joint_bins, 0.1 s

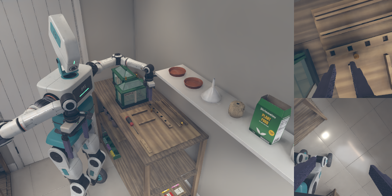R joints 159 73 -130 119 -62 105 -137, 320 -349 342, 0 0 -100, 0 -100 0, 128. L joints 52 78 -53 98 -97 89 57, 415 467 119, 1 -1 -100, 63 -77 2, 34. Torso joints 395. Base. Camera 888 -999 1159, -26 79 -56, 95 32 0

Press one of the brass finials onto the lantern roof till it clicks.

128 128 128 128 128 128 128 255 127 119 126 123 122 127 140 69 128 128 128 128
